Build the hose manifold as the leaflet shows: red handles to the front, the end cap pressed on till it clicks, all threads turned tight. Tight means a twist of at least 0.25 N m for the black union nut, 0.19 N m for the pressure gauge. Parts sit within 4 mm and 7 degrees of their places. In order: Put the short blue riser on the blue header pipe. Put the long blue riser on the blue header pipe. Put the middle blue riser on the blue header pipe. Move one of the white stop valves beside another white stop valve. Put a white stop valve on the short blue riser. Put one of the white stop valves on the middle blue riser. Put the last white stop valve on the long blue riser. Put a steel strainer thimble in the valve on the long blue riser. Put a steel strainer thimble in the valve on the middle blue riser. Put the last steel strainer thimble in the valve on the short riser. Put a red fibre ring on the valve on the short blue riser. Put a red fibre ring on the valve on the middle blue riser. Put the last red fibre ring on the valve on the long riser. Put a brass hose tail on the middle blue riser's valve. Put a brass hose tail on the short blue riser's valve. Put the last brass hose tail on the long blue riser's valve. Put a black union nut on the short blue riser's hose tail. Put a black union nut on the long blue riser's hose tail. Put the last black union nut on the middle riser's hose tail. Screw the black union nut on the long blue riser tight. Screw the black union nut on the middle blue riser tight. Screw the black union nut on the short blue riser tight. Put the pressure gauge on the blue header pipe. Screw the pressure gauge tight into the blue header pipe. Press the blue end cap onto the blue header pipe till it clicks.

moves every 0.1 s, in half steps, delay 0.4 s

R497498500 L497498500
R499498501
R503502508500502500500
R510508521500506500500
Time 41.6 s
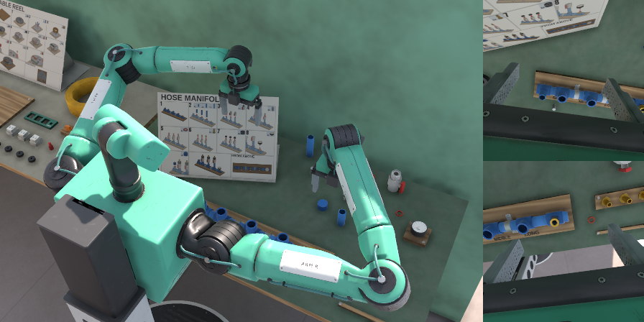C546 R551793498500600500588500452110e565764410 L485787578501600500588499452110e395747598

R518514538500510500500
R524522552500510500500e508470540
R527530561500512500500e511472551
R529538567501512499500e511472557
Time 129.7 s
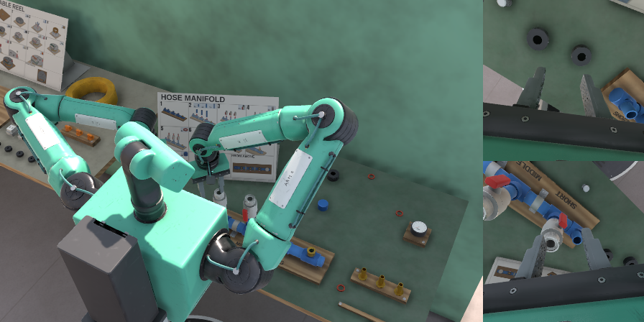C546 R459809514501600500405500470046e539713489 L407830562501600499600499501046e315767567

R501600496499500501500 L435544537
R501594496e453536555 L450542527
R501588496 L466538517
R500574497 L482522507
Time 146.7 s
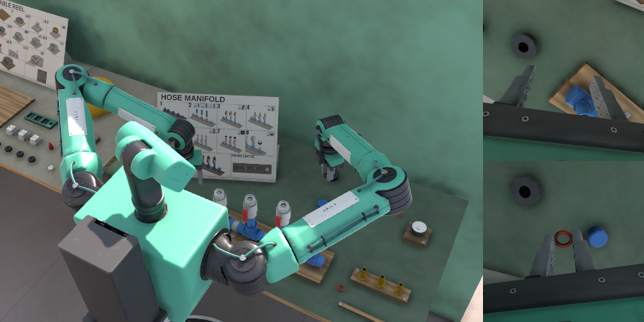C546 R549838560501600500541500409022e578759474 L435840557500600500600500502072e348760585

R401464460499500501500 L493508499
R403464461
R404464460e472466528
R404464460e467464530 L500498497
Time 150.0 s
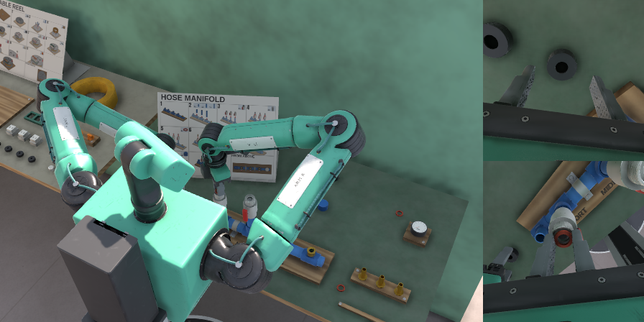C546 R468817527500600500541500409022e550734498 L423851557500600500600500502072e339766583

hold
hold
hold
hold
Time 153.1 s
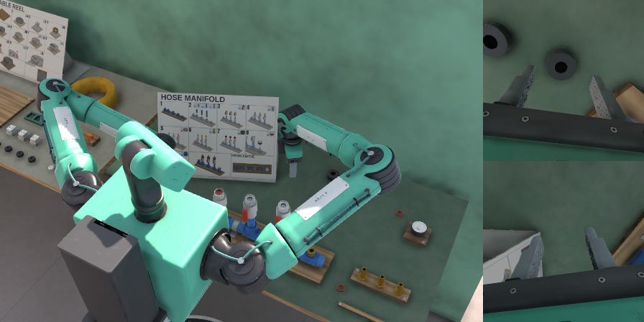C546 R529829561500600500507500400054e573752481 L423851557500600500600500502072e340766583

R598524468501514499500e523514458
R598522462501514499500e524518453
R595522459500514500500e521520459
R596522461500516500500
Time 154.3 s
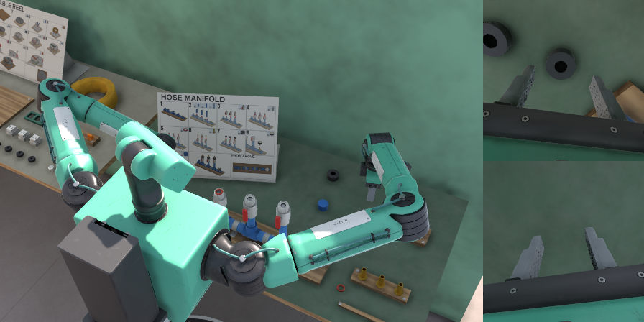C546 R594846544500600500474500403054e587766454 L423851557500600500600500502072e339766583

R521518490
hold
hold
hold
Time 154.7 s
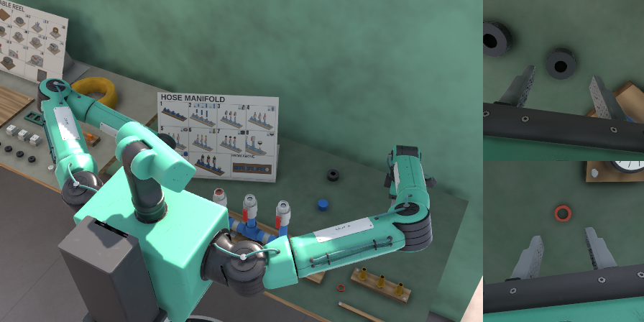C546 R610854538500600500465499406054e587770452 L423851556500600501600500502072e340766583

hold
hold
R497498500
hold
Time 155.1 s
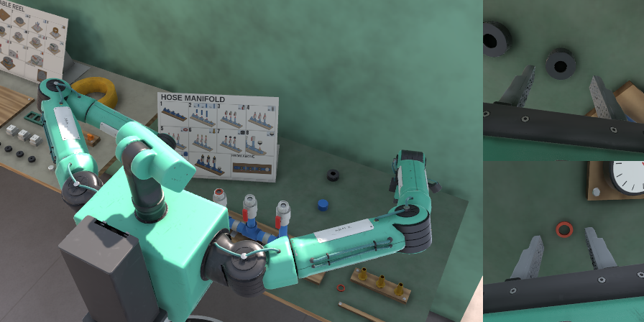C546 R612855537500600500465500406054e587770452 L423851556500600500600500502072e340766583

R496498499
hold
R499496499
hold
R499502499500508500500
R501512496500522500500
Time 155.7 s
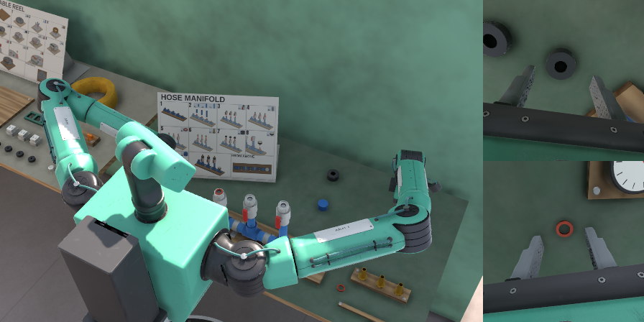C546 R611855537500600500465500406054e587770452 L423851557500600500600500502072e340766583

R503520494500526500500
R503524494501520499500
R501518496501512499500
hold
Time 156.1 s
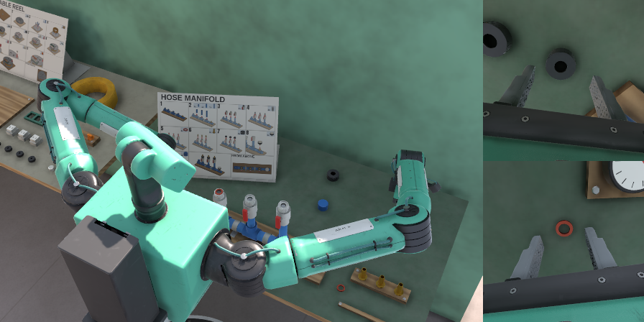C546 R611856537500600500460500408054e587771453 L423851556500600500600500502072e340766583

R499498499
R499498499500500500460
R499498499500500500460
R499498499500500500460
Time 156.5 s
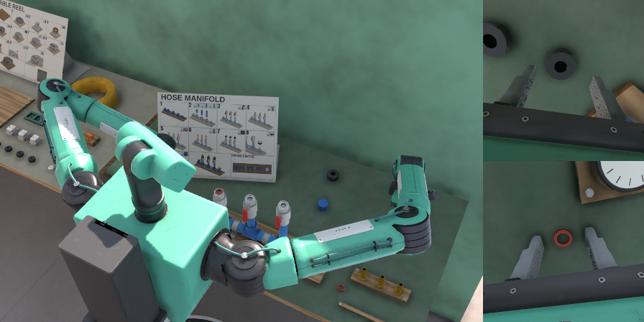C546 R612861536500600500448500414054e588772453 L423851556500600500600500502072e340766583

R499498499500500500477
hold
hold
R483476500
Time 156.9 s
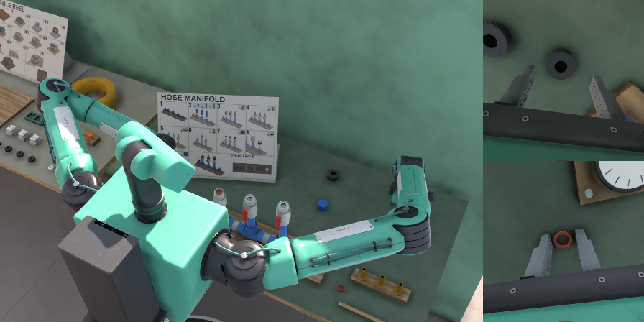C546 R612861536500600500448500414023e588772453 L423851556500600500600500502072e340766583

R465454501
R439446504
R419448504e497468494
R407452505e496468499
R404456505500500503500e496474501
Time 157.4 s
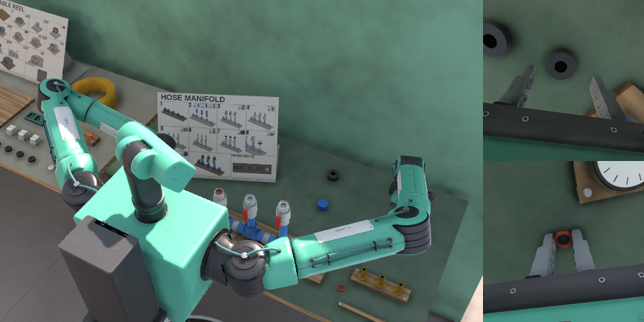C546 R610858537500600500448500414022e588770451 L423851557500600500600500502072e340766583

R402458507e494474506
R404458505e493474513
R401458505
R402458504
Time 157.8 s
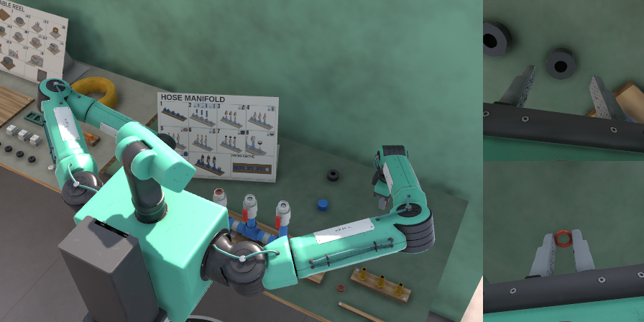C546 R593847538501600500448500414022e587763449 L423851556500600500600500502072e340766583

R401458500
R402458495
R404458488e489470517
R405456481e487464513
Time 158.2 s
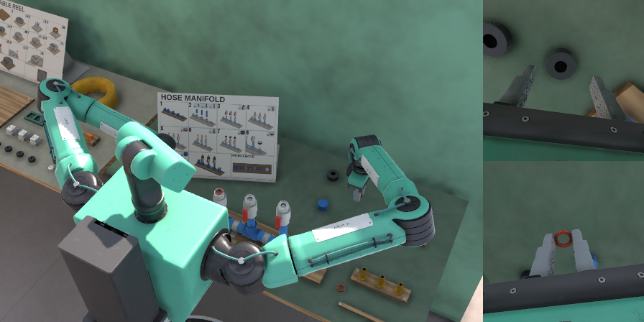C546 R572838539500600500448500414022e586757451 L423851557500600500600500502072e340766583

R408458473
R410458466
R411458459
R414458456
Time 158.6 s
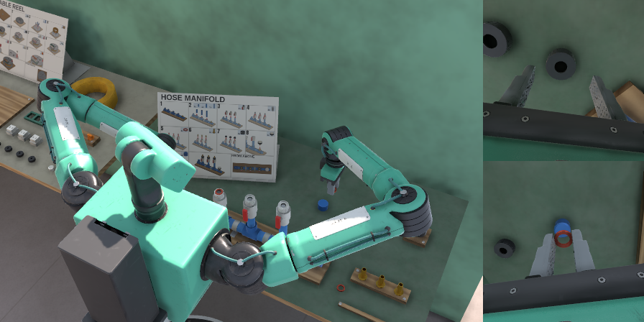C546 R551829538500600500449500414022e583751454 L423851557500600500600500502072e340766583

R415458454e486466506
R414458453e483462508
R412458452e482462513
R415460452e479462515
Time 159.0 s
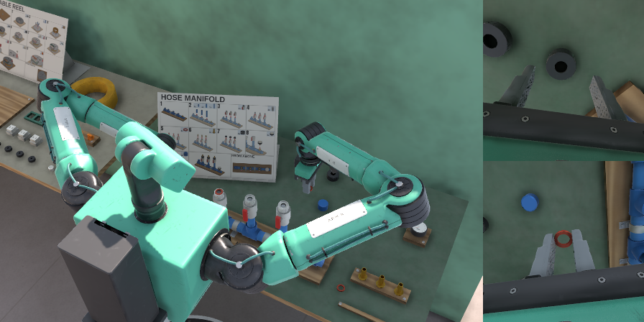C546 R532820530501600500449501414022e581745455 L423851557500600500600500502072e340766583

R421462454500500503500e476462515
R425464459
R436468464
R452476472499500501500
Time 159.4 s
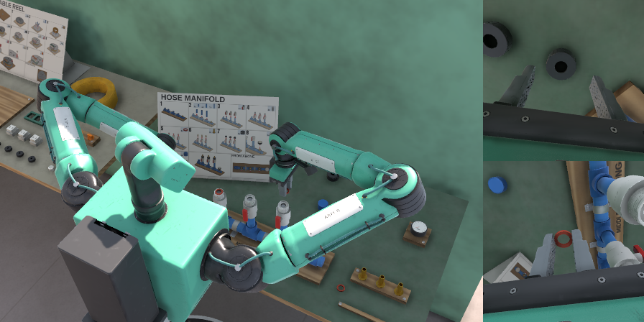C546 R513811520501600500449501414022e576736457 L423851557500600500600500502072e340766583

R475486486
R492494494
hold
hold
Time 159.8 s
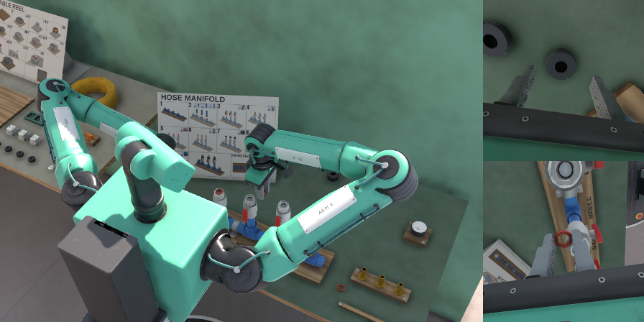C546 R498804512500600501449501414022e572729460 L423851557500600500600500502072e340766583

hold
hold
R500500497
hold
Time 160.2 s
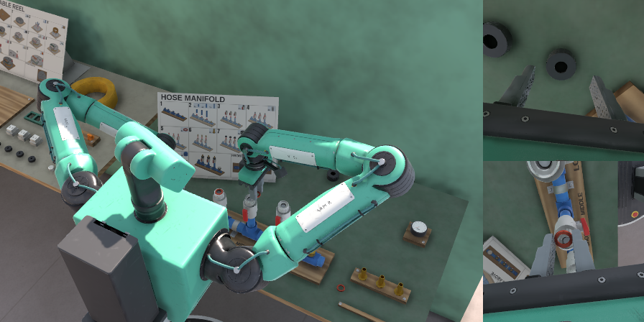C546 R496803511500600500449500414022e571728461 L423851557500600500600500502072e340766583

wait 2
R489504506
R477512511
R475518511
R480520508e484496530
R489520503
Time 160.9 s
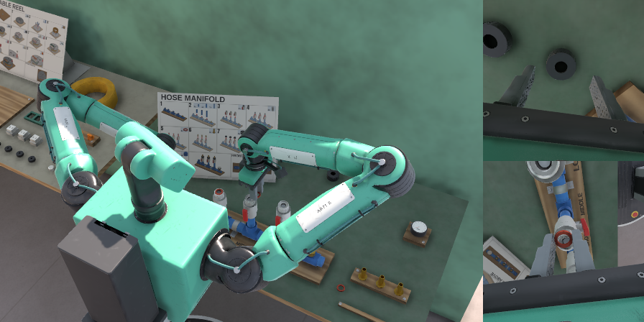C546 R496804511500600500449500414022e571728462 L423851557500600500600500502072e340766583

R496520499
R500512497
hold
hold
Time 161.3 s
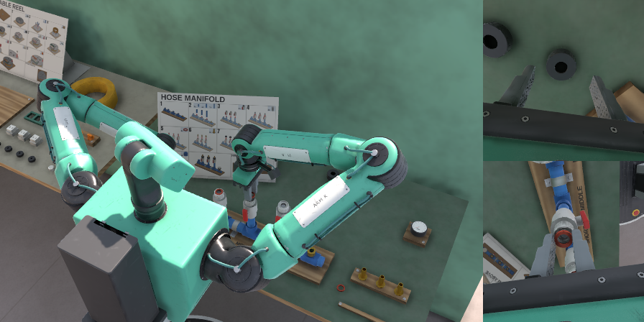C546 R491808514500600500449500414022e568728468 L423851557500600500600500502072e340765583

R500500497
R500500497500500500511
hold
hold
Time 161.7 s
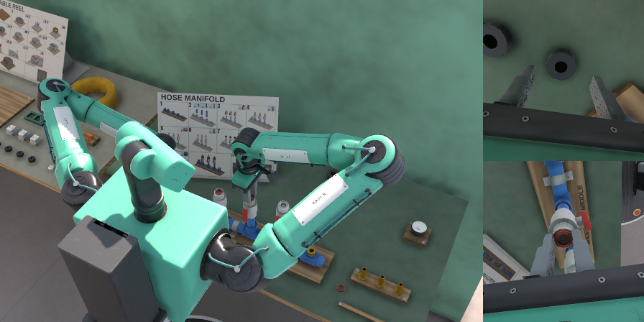C546 R491810514500600500449500414022e568728469 L423851557500600500600500502072e340766583

hold
hold
hold
R500494497
R500476497
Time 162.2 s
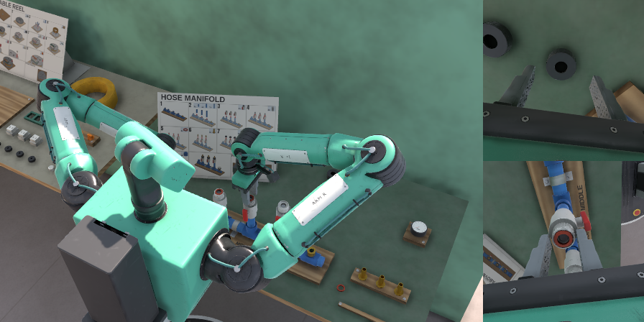C546 R491810514500600500449500414033e568728469 L423851557500600500600500502072e340766583

R500460497
R499468499
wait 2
R501500499
hold
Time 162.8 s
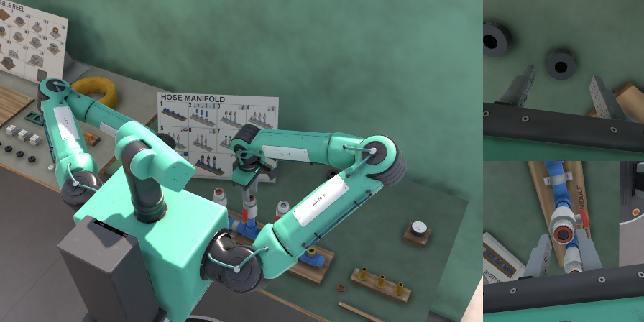C546 R491805514500600500449500414033e568727467 L423851557500600500600500502072e340765583

hold
hold
hold
hold
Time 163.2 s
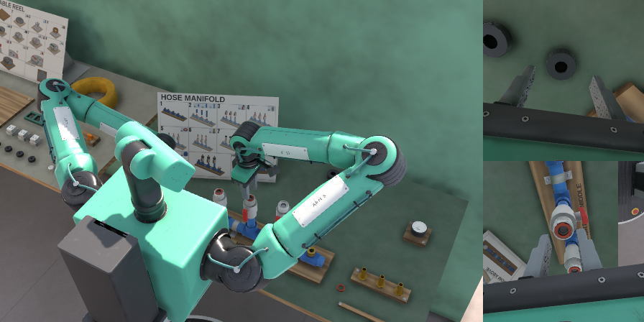C546 R491804514500600500449500414033e568727467 L423851557500600500600500502072e340766583

R506470494500492500521
R513440490500484500500
R531430475501480499500e521496439
R554440458500476500500e534512418
R575470445500474500500e548538404
R585502438500472500500e554562401
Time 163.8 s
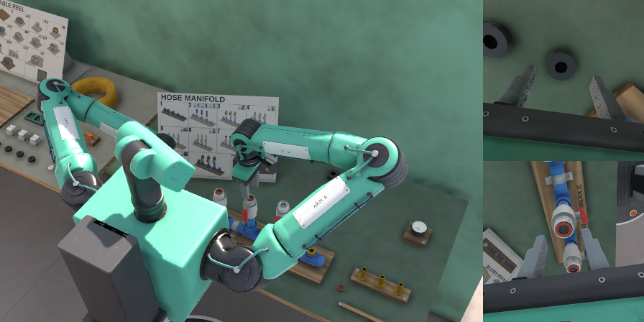C546 R493798513500600500454500411054e569726463 L423851557500600500600500502072e340765583

R588524438500472500500e550574397
R585532438499474499500
R585536438499474499500
R585536438499472499500
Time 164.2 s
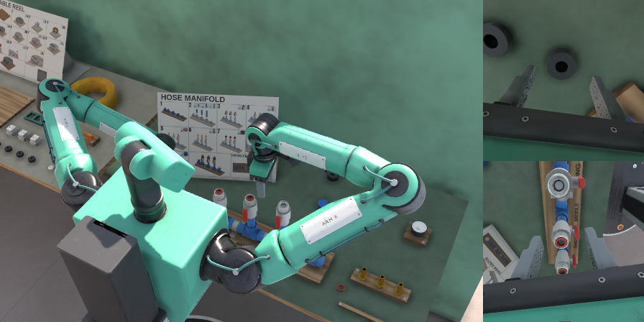C546 R507791503500600501472500404054e578733443 L423851557500600500600500502072e340766583

R585536438499472499500
R585536438500472497500
R585538438500474497500
R582542441499474499500
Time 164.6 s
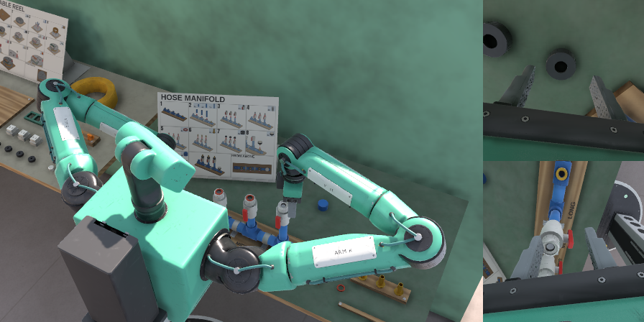C546 R526799490499600500492500400054e585752419 L423851557500600500600500502072e339766583

R578552445499472499500
R569564451500472497500
R555580459500474497500
R543592469499474499500e466548446
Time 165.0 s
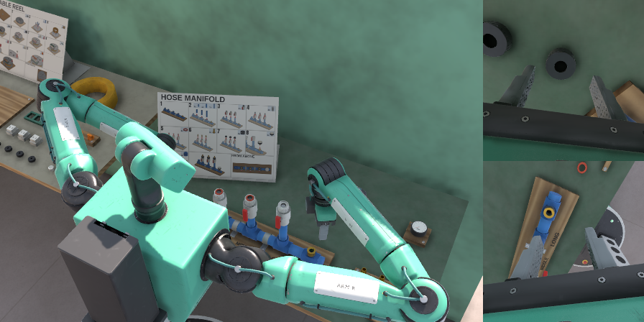C546 R544807477499600500512500401054e583772394 L423851556500600500600500502072e340766583

R527602479499472499500
R513606490501472499500
R503604494500474497500
R499594499500476497500
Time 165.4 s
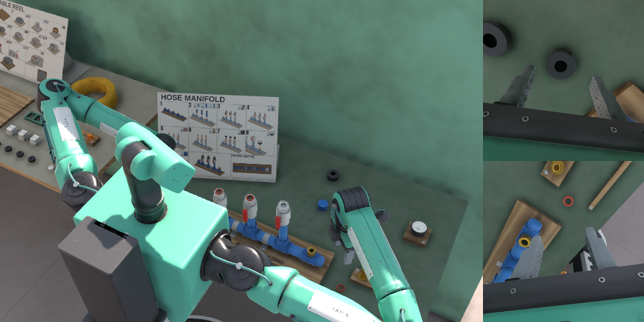C546 R557824468499600500532500405054e574785378 L423851556500600500600500502072e340766583

R499580499501480499500
R497562497501484499500
R497534497
R499508499500498500500
